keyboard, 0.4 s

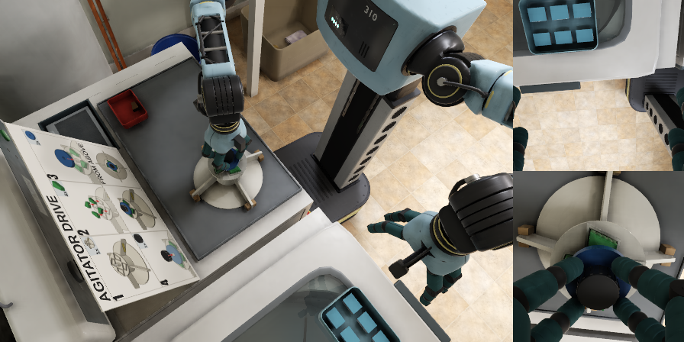R -35 748 395, 0 100 0, 71 0 70, 20, tips 19 -19 132, 19 18 131, -19 20 131, -19 -19 131. L 271 583 128, 0 100 0, -51 0 86, 112, tips 19 66 131, 19 -66 131, -19 -66 131, -19 66 131. Base. Camera 882, 4 90 43, 100 -4 0

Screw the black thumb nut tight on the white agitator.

R> d1 q30 x16 thumb 0 6 0 index 0 -8 0 middle 0 -6 0 ring 0 7 0
